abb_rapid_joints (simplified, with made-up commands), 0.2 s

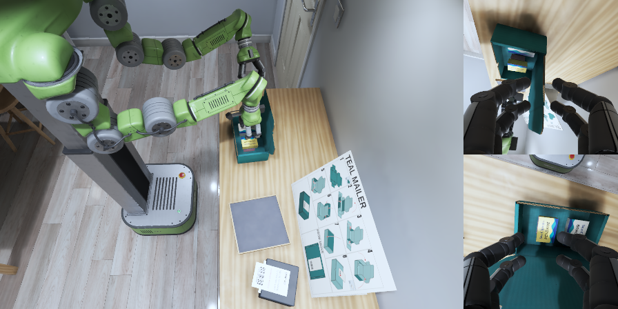R joints -15 3 79 23 51 -131 -42, 554 -58 1019, 1 5 -100, -26 96 5, 43, tips 18 -29 146, 18 30 146, -18 30 147, -18 -30 146. L joints 17 4 52 56 95 -132 -113, 587 171 1047, 23 -67 -71, 94 35 -3, 28, tips 18 23 146, 18 -22 146, -18 -22 146, -18 22 147. Torso joints 791. Base. Camera 475 -674 1867, 1 51 -86, 100 -2 -1
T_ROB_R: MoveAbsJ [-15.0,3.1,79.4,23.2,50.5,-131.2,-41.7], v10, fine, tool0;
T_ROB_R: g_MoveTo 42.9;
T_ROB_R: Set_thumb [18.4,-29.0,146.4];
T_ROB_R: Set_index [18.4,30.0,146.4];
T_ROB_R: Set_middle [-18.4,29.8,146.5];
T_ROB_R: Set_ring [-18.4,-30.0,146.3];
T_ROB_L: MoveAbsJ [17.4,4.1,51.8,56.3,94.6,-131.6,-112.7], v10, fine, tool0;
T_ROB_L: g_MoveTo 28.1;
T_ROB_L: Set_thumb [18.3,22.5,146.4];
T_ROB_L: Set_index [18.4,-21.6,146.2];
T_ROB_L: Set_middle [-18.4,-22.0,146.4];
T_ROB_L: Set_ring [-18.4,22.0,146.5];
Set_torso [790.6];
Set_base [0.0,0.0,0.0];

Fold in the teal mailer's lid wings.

T_ROB_R: MoveAbsJ [-10.7,-0.3,81.2,26.2,55.0,-133.0,-52.8], v150, fine, tool0;
T_ROB_R: g_MoveTo 33.5;
T_ROB_R: Set_thumb [18.4,-27.0,146.4];
T_ROB_R: Set_index [18.4,27.0,146.4];
T_ROB_R: Set_middle [-18.4,25.8,146.5];
T_ROB_R: Set_ring [-18.4,-27.0,146.3];
T_ROB_L: MoveAbsJ [16.9,2.5,47.8,60.2,88.2,-123.8,-117.4], v150, fine, tool0;
T_ROB_L: g_MoveTo 28.7;
T_ROB_L: Set_thumb [18.3,23.1,146.8];
T_ROB_L: Set_index [18.4,-21.6,146.1];
T_ROB_L: Set_ring [-18.4,22.0,146.6];
Set_base [-0.1,0.0,0.0];
